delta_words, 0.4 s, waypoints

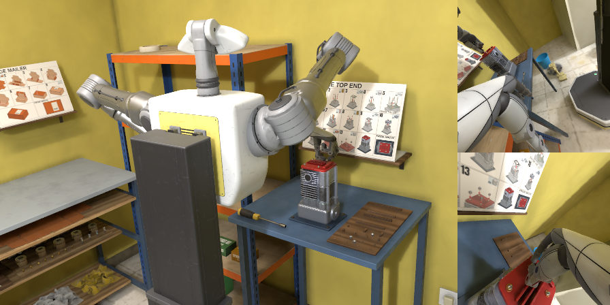R 331 577 1577, 6 99 -10, 96 -8 -26, 0, tips 18 40 123, 20 61 124, 7 49 68, -11 47 61. L -192 701 1606, 0 100 0, -93 0 36, 74, tips 9 10 133, 16 -112 134, 6 -47 81, -11 -43 72. Base. Camera 817, -2 31 95, 100 8 0

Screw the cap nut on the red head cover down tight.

R right 1 up 1 near 1 tipnear 2 ccw 32 tipleft 3 open 6t499494500i499505500m500499506r500498505 L right 0 open 1t500500500i500500500m500500500r500500500 B500500500
